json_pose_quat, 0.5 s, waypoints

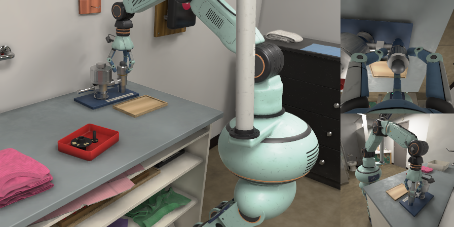R 612 -2 121, -1 1 -100, -50 -86 0, 49, tips 0 -33 146, 29 16 146, -27 16 145. Base. Camera -522 1158 607, 55 -74 -39, -79 -61 7
{"arm": {"position": [0.612, -0.002, 0.121], "rotation": [0.004, -0.966, 0.260, 0.005], "gripper": 0.049, "thumb": [0.000, -0.033, 0.146], "index": [0.029, 0.016, 0.146], "middle": [-0.027, 0.016, 0.145]}, "base": [0.000, 0.000, 0.000]}

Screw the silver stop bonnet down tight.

{"arm": {"position": [0.612, -0.002, 0.122], "rotation": [0.003, -0.958, -0.285, 0.004], "gripper": 0.053, "thumb": [0.000, -0.035, 0.146], "index": [0.030, 0.017, 0.146], "middle": [-0.030, 0.017, 0.147]}}
